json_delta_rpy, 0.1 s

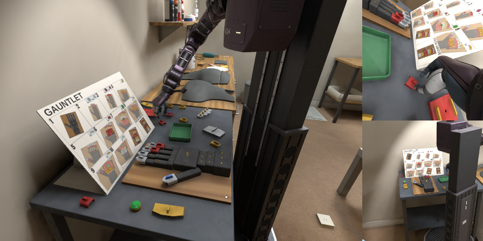R 297 -277 47, 0 0 -100, 91 42 0, 11, tips 13 23 104, 13 56 105, 5 37 62, -8 34 55, -18 32 50. Base. Camera 465 569 478, -27 -84 -47, -95 30 2

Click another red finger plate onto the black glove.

{"arm": {"position": {"x": 0.4, "y": 0.0, "z": -7.1}, "grip": 0.07, "thumb": {"thumb_x": 0.0, "thumb_y": 1.9, "thumb_z": 0.0}, "index": {"index_x": 0.0, "index_y": -2.3, "index_z": 0.0}}}
